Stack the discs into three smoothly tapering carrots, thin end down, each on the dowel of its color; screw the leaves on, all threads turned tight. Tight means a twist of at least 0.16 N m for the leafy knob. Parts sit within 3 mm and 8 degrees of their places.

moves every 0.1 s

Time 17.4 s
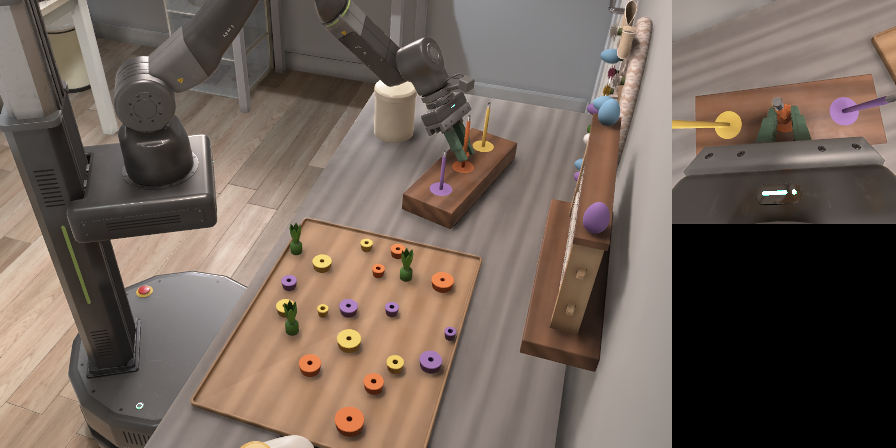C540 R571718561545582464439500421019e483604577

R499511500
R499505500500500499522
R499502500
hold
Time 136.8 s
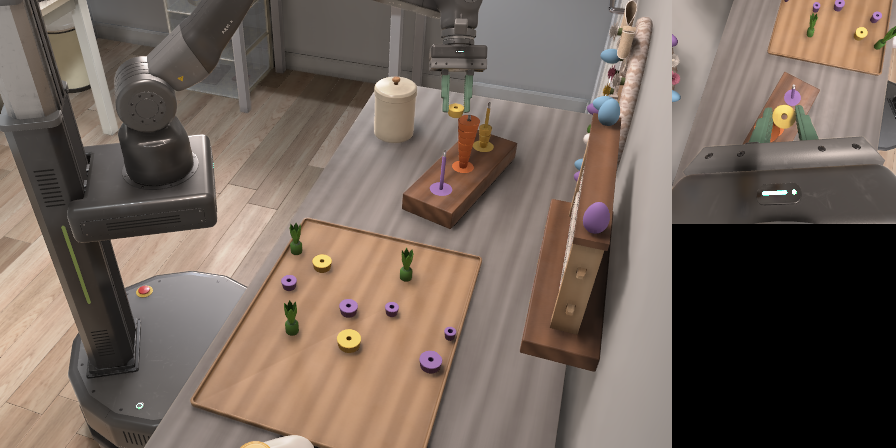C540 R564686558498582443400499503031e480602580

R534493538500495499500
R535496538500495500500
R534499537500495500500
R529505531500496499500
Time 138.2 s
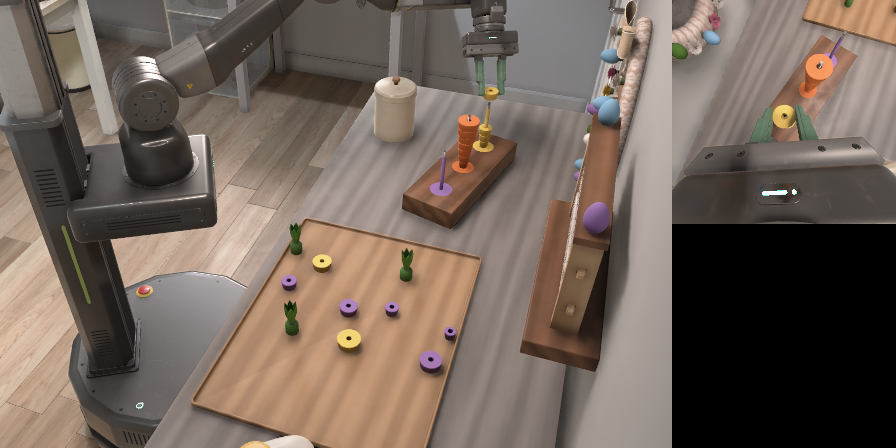C540 R585691581504582443400500493031e494628594

hold
R499499498
hold
hold
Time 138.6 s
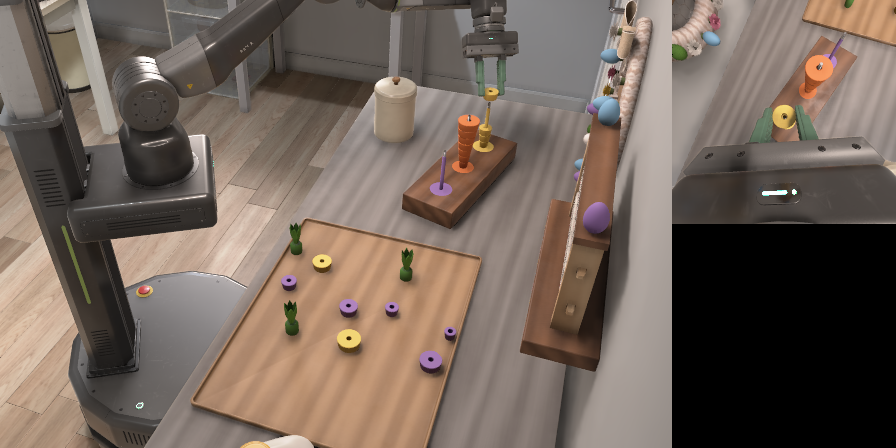C540 R584691581504582443400500493031e494627594

R499501500
R499503500
R499506500
R499509500
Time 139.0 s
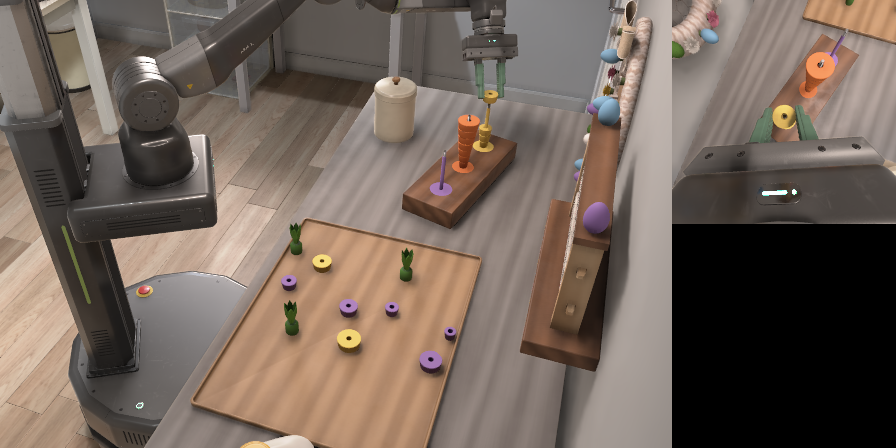C540 R585693581504582443400500493031e494628594

R499512499
R499516499
R499524500
R499526500
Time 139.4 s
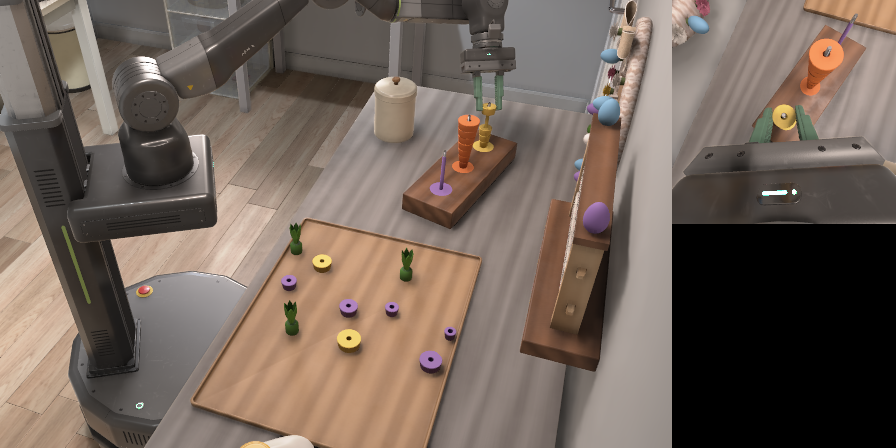C540 R584701580504582442400500493032e495630595

R499523500
R499521501
R499512501
R499506501501500500522
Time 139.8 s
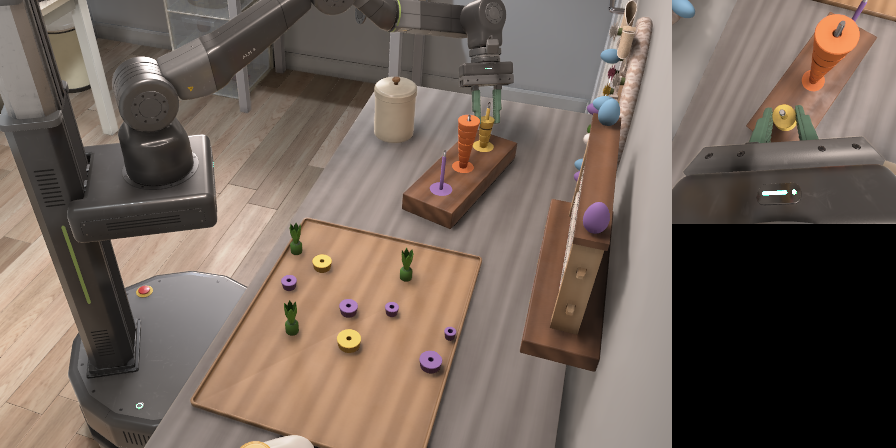C540 R584708580504582443400500493031e496633595

R499502501
hold
hold
hold
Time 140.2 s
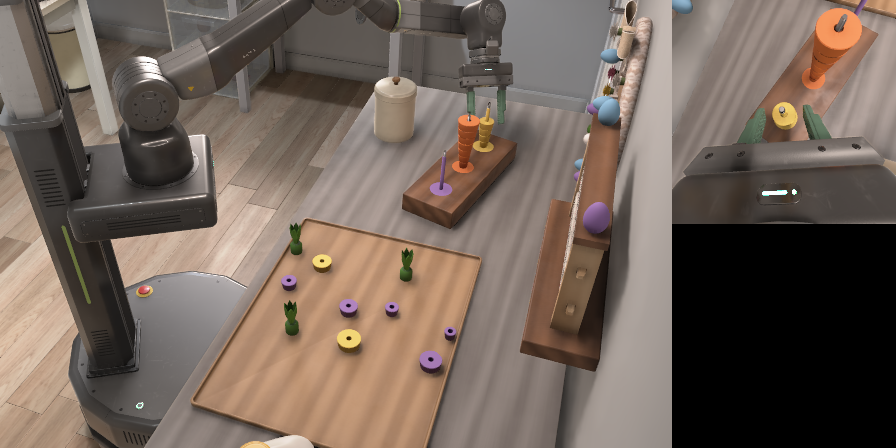C540 R584709581504582443400500493053e497634595

hold
hold
R499489499
R499478499
R497466498
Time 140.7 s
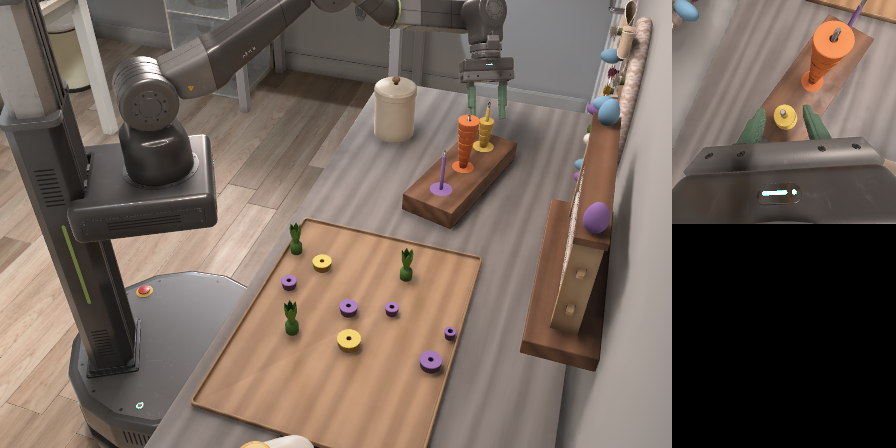C540 R584704581504582443400500493053e496632595

R494461495500501500500
R484463485500503499500
R473472475500504500500
R466481468500505500500
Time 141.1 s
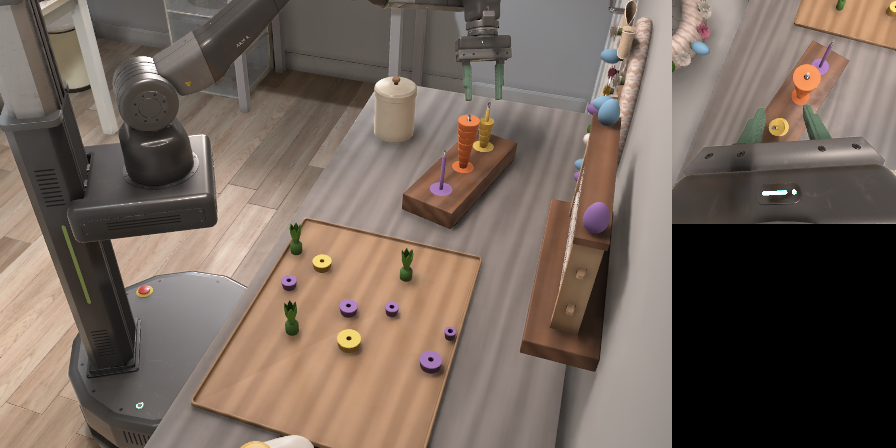C540 R578689575502582443400500496053e489618590

R463489464500506500500
R462495463500506500500
R462499464500506500500
R462505465500507500500
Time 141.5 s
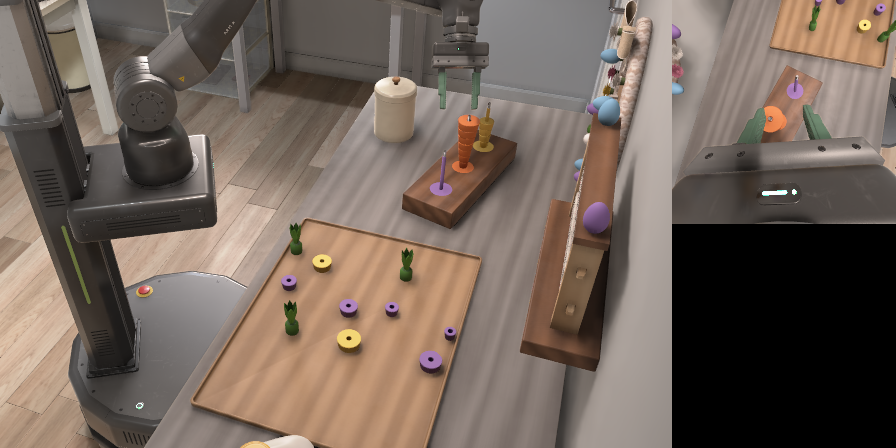C540 R562687558498582443400501505053e480602581

R463510465500507501500
R463513465500506501500
R463515466500506500500
R464515466500506500500
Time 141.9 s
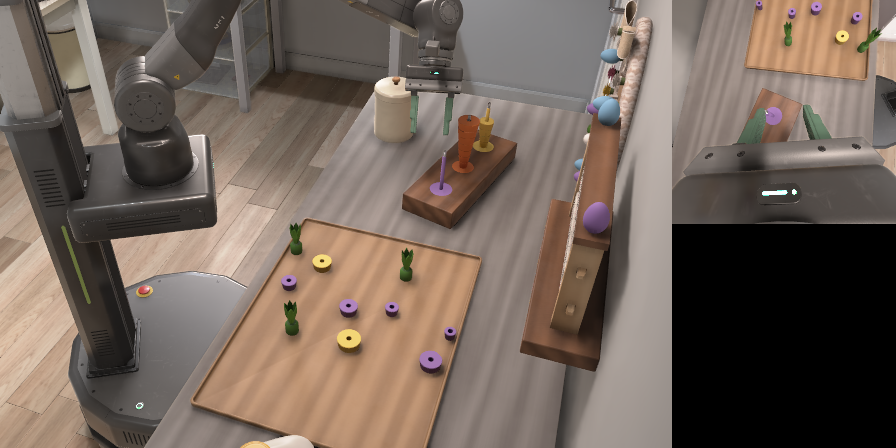C540 R545693543492582444401500515053e474594574

R464515466500506500500
R463515466500506500500
R463515466499506500500
R464515466499505500500
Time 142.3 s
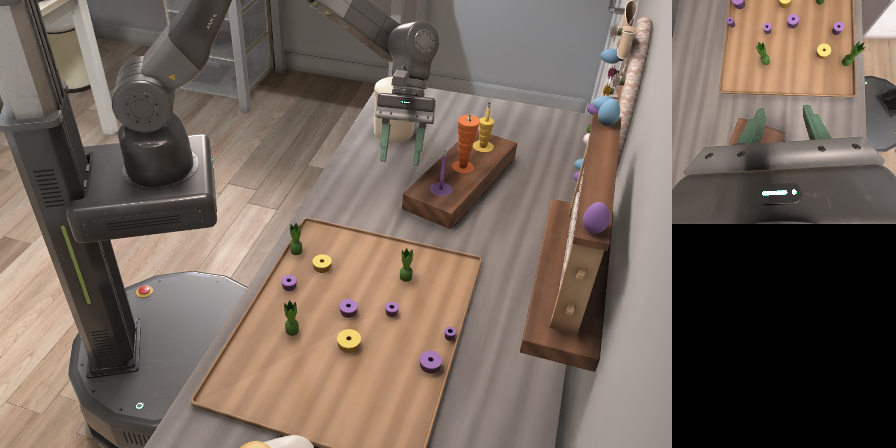C540 R530700527487582444403501524053e470590566

R465515467500505500500
R464515467500506500500
R464515466500506500500
R464515466500506500500
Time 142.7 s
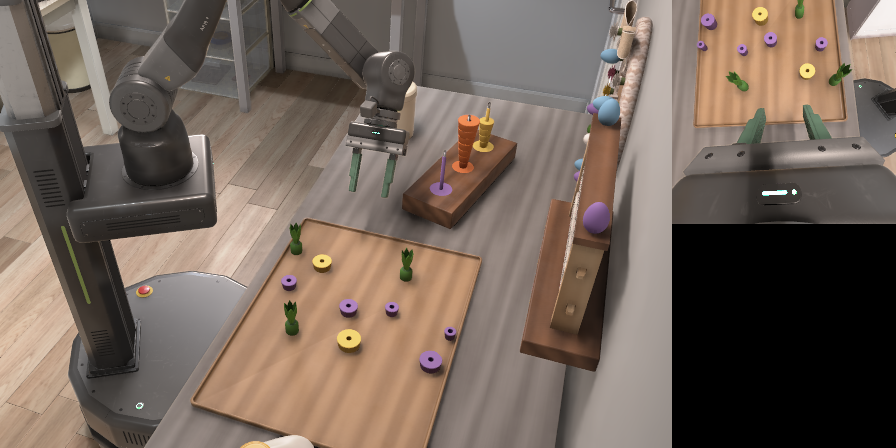C540 R514707512482582446405501532053e468589558

R463515467500506500500
R464516467500506501500
R466517468500506500500
R472521474500504500500
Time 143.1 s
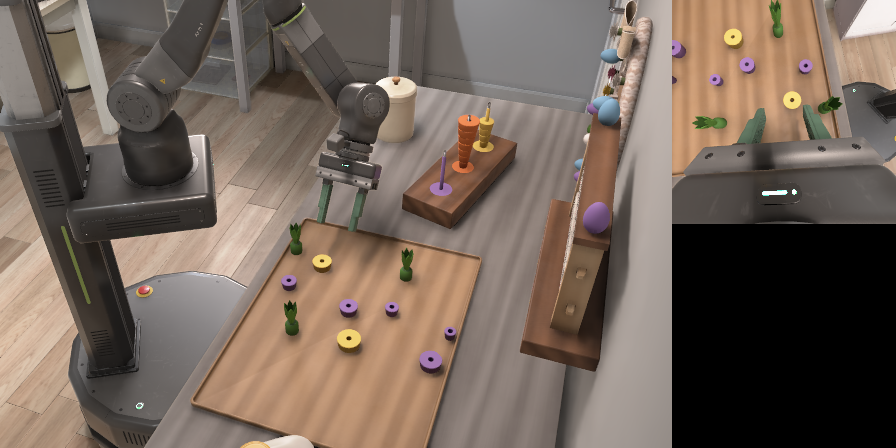C540 R499715497477582448409500541053e468589547

R480523482499503500500
R489520491
R494514497
R497507499500500500500
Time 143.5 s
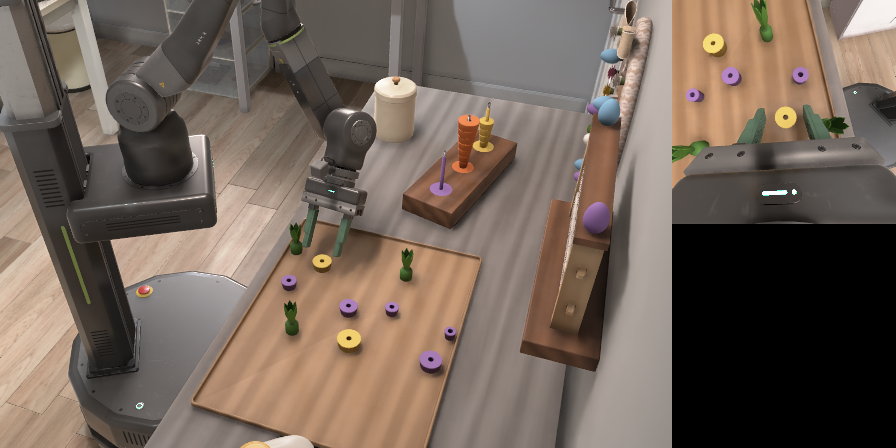C540 R493724492475582448410500543053e472594542

hold
hold
hold
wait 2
R499499502
